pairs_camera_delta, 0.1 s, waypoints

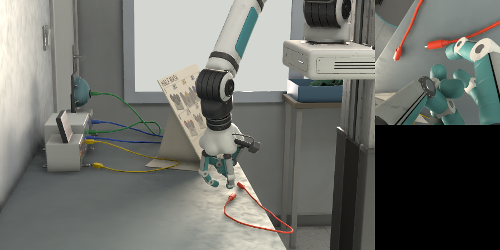R 93 126 1504, 13 85 51, -99 6 15, 32, tips 0 31 90, 29 -10 146, 18 24 146, 7 -8 129, 18 4 106. Base. Camera 515, 1 -98 -22

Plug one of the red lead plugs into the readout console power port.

position x=+4 y=+0 z=-2 rotation rx=-0.1 ry=+0.4 rz=-0.1 grip=+4 thumb thumb_x=+0 thumb_y=-3 thumb_z=+10 index index_x=+0 index_y=+0 index_z=+0 middle middle_x=-1 middle_y=+0 middle_z=+0 ring ring_x=+5 ring_y=-8 ring_z=-10 little little_x=+3 little_y=+4 little_z=-10 | base forward=+0 left=+0 turn_left=+0.0
